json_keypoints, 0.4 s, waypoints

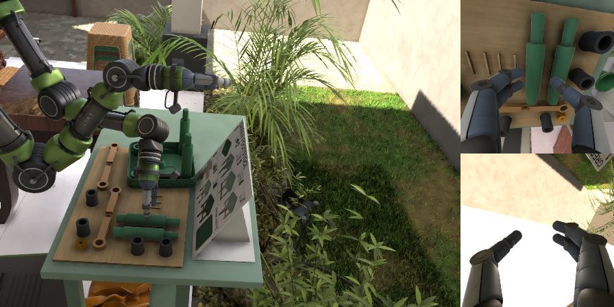R 700 -190 485, 93 31 -20, -36 84 -40, 49, tips 0 -34 146, 12 33 147, -12 33 147. L 526 -195 78, -1 -10 -99, -16 -98 10, 42, tips 0 30 146, 12 -29 147, -12 -29 146. Base. Camera 512 -1179 950, 20 81 -56, 98 -17 10
{"right": {"points": [588.7, -226.9, 510.0, 712.9, -219.4, 499.4, 687.7, -161.1, 471.4], "thumb": [0.0, -33.9, 145.8], "index": [11.5, 32.6, 146.6], "middle": [-11.5, 32.6, 146.6]}, "left": {"points": [527.9, -182.6, 197.3, 521.2, -225.5, 81.2, 531.1, -164.4, 74.7], "thumb": [0.0, 30.2, 145.6], "index": [11.5, -29.4, 146.9], "middle": [-11.5, -28.9, 146.2]}, "base": [0.0, 0.0, 0.000]}

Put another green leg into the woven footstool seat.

{"right": {"points": [588.7, -226.9, 509.9, 713.0, -219.5, 499.5, 687.6, -160.9, 471.3], "thumb": [0.0, -34.2, 145.8], "index": [11.5, 32.9, 146.7], "middle": [-11.5, 32.9, 146.7]}, "left": {"points": [527.7, -179.9, 158.0, 521.3, -222.8, 42.0, 530.6, -162.0, 35.5], "thumb": [0.0, 29.8, 144.8], "index": [11.5, -29.3, 146.1], "middle": [-11.5, -29.2, 146.3]}, "base": [-0.1, 0.1, 0.000]}
